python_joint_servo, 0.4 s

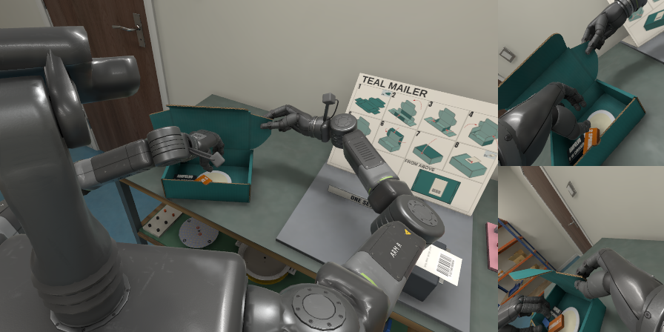R joints 78 42 -64 63 143 -48 1, 652 -149 982, -18 94 -29, 97 21 9, 0, tips 14 40 124, 23 51 125, 6 53 125, -10 43 56, -22 42 51. L joints 74 21 -65 112 26 -85 57, 541 -17 919, 29 -8 -95, -91 29 -30, 28, tips 15 -25 124, 24 -68 125, 6 -68 125, -10 -40 66, -21 -39 60. Torso joints 205. Base. Camera -83 -154 1441, 76 5 -65, 8 -100 3
right.servo_j([1.361, 0.734, -1.118, 1.108, 2.497, -0.837, 0.021])
right.gripper.move(0.000)
right.move_thumb(0.014, 0.040, 0.124)
right.move_index(0.023, 0.051, 0.125)
right.move_middle(0.006, 0.053, 0.125)
right.move_ring(-0.010, 0.043, 0.056)
right.move_little(-0.022, 0.042, 0.051)
left.servo_j([1.294, 0.359, -1.128, 1.947, 0.455, -1.482, 0.995])
left.gripper.move(0.028)
left.move_thumb(0.015, -0.025, 0.124)
left.move_index(0.024, -0.068, 0.125)
left.move_middle(0.006, -0.068, 0.125)
left.move_ring(-0.010, -0.040, 0.066)
left.move_little(-0.021, -0.039, 0.060)
torso.move(0.205)
base.move(0.000, 0.000, 0.000)

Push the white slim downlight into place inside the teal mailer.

right.servo_j([1.359, 0.737, -1.120, 1.111, 2.494, -0.837, 0.020])
right.move_thumb(0.018, 0.071, 0.107)
right.move_index(0.019, 0.032, 0.114)
right.move_middle(0.006, 0.046, 0.122)
left.servo_j([1.309, 0.294, -1.127, 1.710, 0.612, -1.408, 0.852])
left.move_thumb(0.015, -0.026, 0.124)
left.move_little(-0.021, -0.040, 0.059)
